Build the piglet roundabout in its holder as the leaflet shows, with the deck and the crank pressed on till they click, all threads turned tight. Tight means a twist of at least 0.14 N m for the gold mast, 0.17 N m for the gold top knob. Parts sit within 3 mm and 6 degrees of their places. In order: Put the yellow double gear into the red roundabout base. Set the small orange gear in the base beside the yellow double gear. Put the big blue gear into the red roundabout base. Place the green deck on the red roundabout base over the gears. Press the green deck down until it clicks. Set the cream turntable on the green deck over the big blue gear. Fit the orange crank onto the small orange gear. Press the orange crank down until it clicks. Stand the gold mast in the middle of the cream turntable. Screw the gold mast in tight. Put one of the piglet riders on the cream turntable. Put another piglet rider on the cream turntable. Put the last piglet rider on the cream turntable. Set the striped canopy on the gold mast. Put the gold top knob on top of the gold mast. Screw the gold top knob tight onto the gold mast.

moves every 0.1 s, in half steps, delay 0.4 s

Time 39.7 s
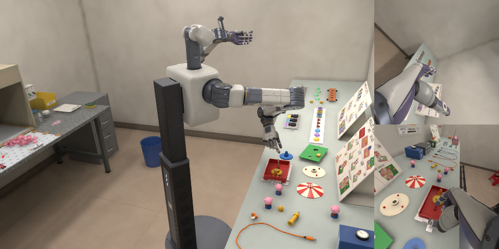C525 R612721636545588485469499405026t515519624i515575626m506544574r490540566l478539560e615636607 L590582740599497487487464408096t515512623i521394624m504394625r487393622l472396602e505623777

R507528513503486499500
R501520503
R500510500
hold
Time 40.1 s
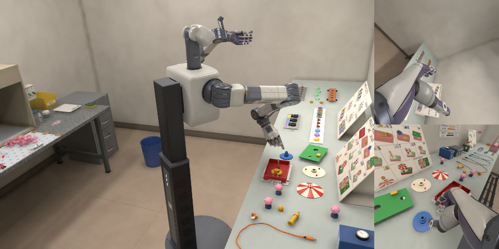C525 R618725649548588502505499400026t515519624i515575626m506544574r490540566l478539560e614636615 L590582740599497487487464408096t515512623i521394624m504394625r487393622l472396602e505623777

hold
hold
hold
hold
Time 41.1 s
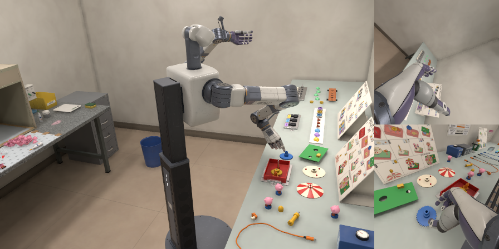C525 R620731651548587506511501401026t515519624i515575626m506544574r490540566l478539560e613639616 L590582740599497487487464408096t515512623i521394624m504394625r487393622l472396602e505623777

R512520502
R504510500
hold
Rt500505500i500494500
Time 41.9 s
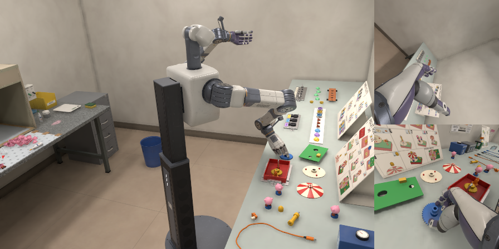C525 R626741652548588505512499401025t515519624i515575626m506544574r490540566l478539560e611646618 L590582740599497487487464408096t515512623i521394624m504394625r487393622l472396602e505623777

Rt500503500
Rt500504500i500496500
Ri500495500
Rt500501500i500499500
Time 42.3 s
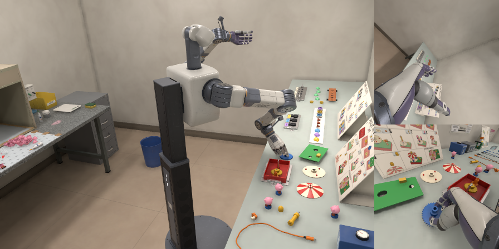C525 R626741652548588505511499401015t515525624i515567625m506544574r490540566l478539560e611646618 L590582740599497487487464408096t515512623i521394624m504394625r487393622l472396602e505623777

Rt500503499i501496499l500500499
Rt500508498i501492497m500500497r500500498l501501498
Rt501511497i502489496r500500497l501500497
Rt501511497m500500497r500500497l501501497
Rt501512497i501490497m500500497r500500497
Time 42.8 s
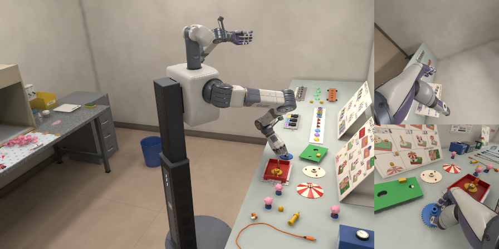C525 R626741652548588505511499401012t515527624i515564626m506544574r490540566l478539560e611645618 L590582740599497487487464408096t515512623i521394624m504394625r487393622l472396602e505623777

Rm500500497r500500497l501500498
Rm500500497r500500497l500500498
Rm500500497r500500497l500500498
hold
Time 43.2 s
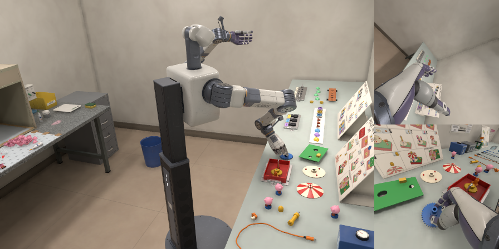C525 R626741652548588505511500401010t515529624i516562625m506544571r490540563l479540557e611646618 L590582740599497487487464408096t515512623i521394624m504394625r487393622l472396602e505623777

R500488500t502510497m500500497r500501497l500501498e503486504
R498468499
R494442490m500500497l500501498
R487424477
R476414460t501510498m500501498r499501499l500501499
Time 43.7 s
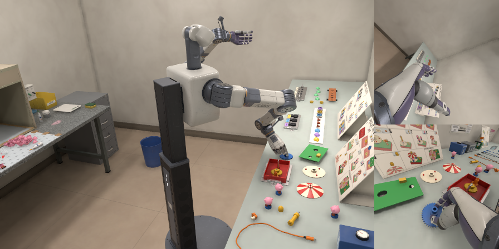C525 R626741652548588505511499401010t515529624i515563625m507544566r490540559l479540554e611646618 L590582740599497487487464408096t515512623i521394624m504394625r487393622l472396602e505623777

R463408438500498500500
R447424416
R435456396500498500500r500502499
R432488392
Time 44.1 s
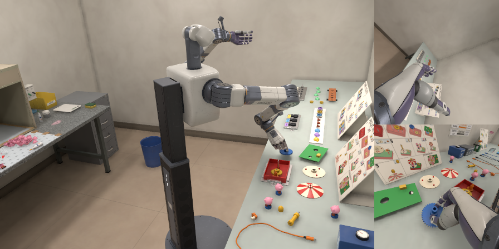C525 R624730649548588505512500401010t516529624i515563625m507544563r490541557l478541551e613638615 L590582740599497487487464408096t515512623i521394624m504394625r487393622l472396602e505623777

R438502398
R452510423
R471518456
R487522482
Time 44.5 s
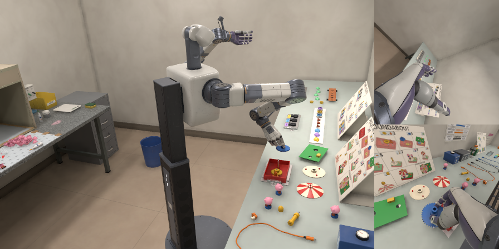C525 R614718633548588506513500401010t515529624i515563625m507545562r490542556l478542551e617628602 L590582740599497487486464408096t515512623i521394624m504394625r487393622l472396602e505623777

R496516495
R499508497
R498504499
hold
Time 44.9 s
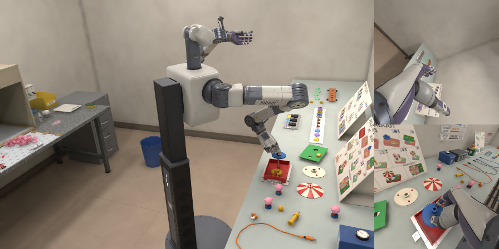C525 R606720620548588506513500401010t515529624i515563625m507545562r490543556l478542551e617630593 L590582740599497487487464408096t515512623i521394624m504394625r487393622l472396602e505623777

hold
R500500500500498500500
hold
hold
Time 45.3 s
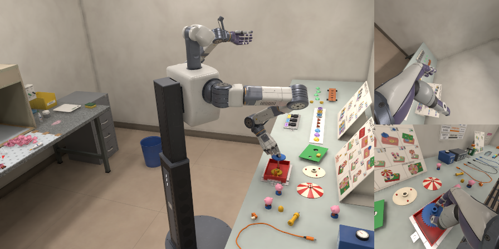C525 R605722620548588506513500401010t515529624i515563625m507545562r490543556l478542551e617632593 L590582740599497487487464408096t515512623i521394624m504394625r487393622l472396602e505623777

hold
R501504498500506500500
R501508498502510501500
R501512498502512501500
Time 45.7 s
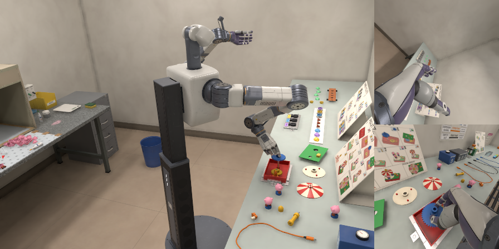C525 R605722620548588506514500401010t515529624i515563625m507545562r490543556l478542551e616632593 L590582740599497487487464408096t515512623i521394624m504394625r487393622l472396602e505623777

R501514498
R500518500
R500522500
R500528500
R500532500e497518514
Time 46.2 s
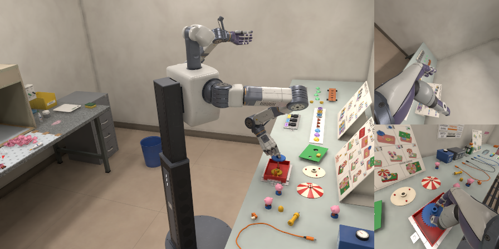C525 R605723619548588505509501400010t515529624i515563625m507545562r490543556l478542551e616633593 L590582740599497487487464408096t515512623i521394624m504394625r487393622l472396602e505623777

R498534499
R500534500
R500534500
R500532500
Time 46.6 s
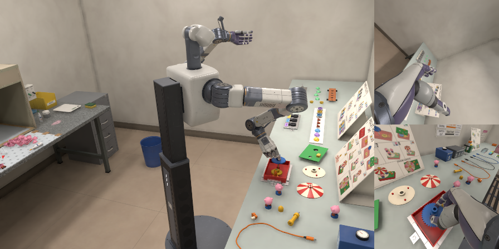C525 R606727619548588504508501400010t515529624i515563625m507545562r490543556l478542551e616636594 L590582740599497487487464408096t515512623i521394624m504394625r487393622l472396602e505623777

hold
R500508500t501508498i501492498
Rt500503499i500497499
Rt500499500i500501500
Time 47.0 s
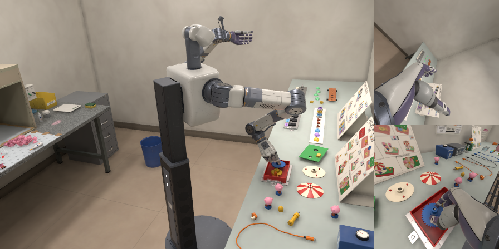C525 R606733619548588504508501400010t515529624i515563625m507545562r490543556l478542551e615640596 L590582740599497487487464408096t515512623i521394624m504394625r487393622l472396602e505623777

Rt500497500i500503500
Rt500495500i500505500
Rt500493500i500507500m500499505r500498504l501498502
Rt500496500m500498507r500499504l500499503
Rm500499508r500498507l500498506
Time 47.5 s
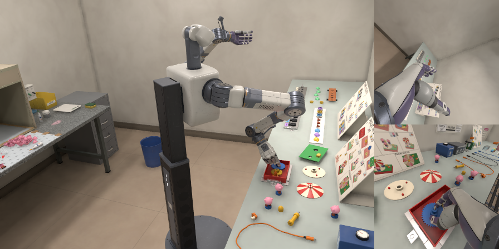C525 R606736619548588504508501400012t515527624i515564625m507545562r490543556l478542551e615642597 L590582740599497487487464408096t515512623i521394624m504394625r487393622l472396602e505623777

Rm500500506l500500504
Rm500500505r500500503l500500502
Rm500500502r500500502l501500502
Rm500500502r500500502
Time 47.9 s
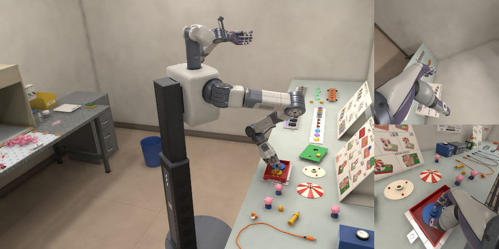C525 R606736619548588504508501400021t515522624i515571625m507543568r490542559l478540554e615642597 L590582740599497487487464408096t515512623i521394624m504394625r487393622l472396602e505623777

Rr500500502
Rl500500501
R497490501r500500501
R496470500l500499501
R503450504499498502500t500488500i500513500
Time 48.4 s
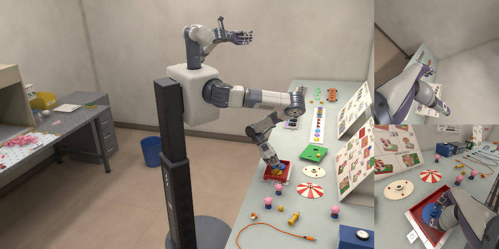C525 R606736619548588504508501400021t515521624i515572625m507543574r490541565l479540558e615642597 L590582740599497487487464408096t515512623i521394624m504394625r487393622l472396602e505623777

R519442510497492505500t500476500i500525500
R548452525496480512500t500471499i500528499
R581470543495468518500t500478498i500520498e504458466
R610486558492460523500i500510498e500482457
R623496562491454527500e497500458
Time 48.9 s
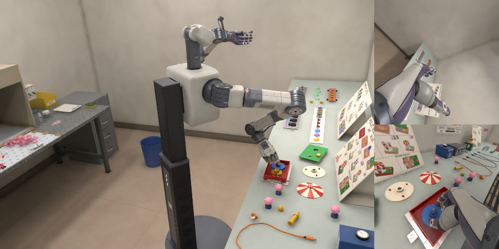C525 R605731619547588504508501400025t515519624i515575625m507543574r490541566l478539560e616639595 L590582740599497487487464408096t515512623i521394624m504394625r487393622l472396602e505623777

R631496564488452528500e499494484
R630498566487450525500t500499500
R631496569485450524500
R627496571483450523500
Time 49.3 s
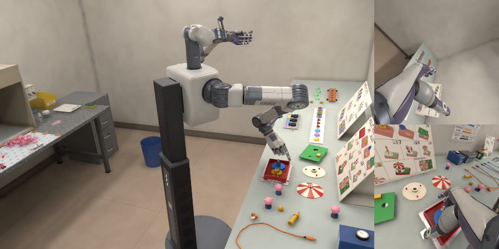C525 R621725628534593509529499404070t515489623i515605624m507543575r490541566l478539560e616631588 L590582740599497487487464408096t515512623i521394624m504394625r487393622l472396602e505623777

R626498570482452522500
R616502563482456518500
R589512549485466512500
R552524530492478507500
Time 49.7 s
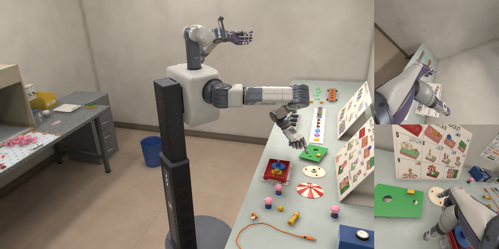C525 R641725638517598509554498416072t515488623i515606624m507543575r490541566l478539560e617629591 L590582740599497487487464408096t515512623i521394624m504394625r487393622l472396602e505623777

R520526513496490503500
R505520503
R501512503
hold
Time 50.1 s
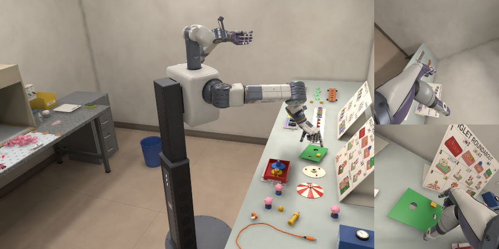C525 R662725650503600500575498434072t515488623i515606624m507543575r490541566l478539560e616630602 L590582740599497487487464408096t515512623i521394624m504394625r487393622l472396602e505623777

hold
hold
hold
hold
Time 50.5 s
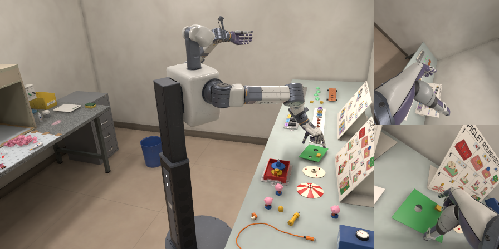C525 R665728651501600499578498438072t515488623i515606624m507543575r490541566l478539560e616633606 L590582740599497487487464408096t515512623i521394624m504394625r487393622l472396602e505623777

hold
Ri500501500
Rt500495498i501507497m499503508r500500503
Rt499487494i503515492m498518529r499505523l501498509
Rt499482489i505519488m497558539r495535546l498514537
Rt499483487i505519486m498579523r494577538l493555542
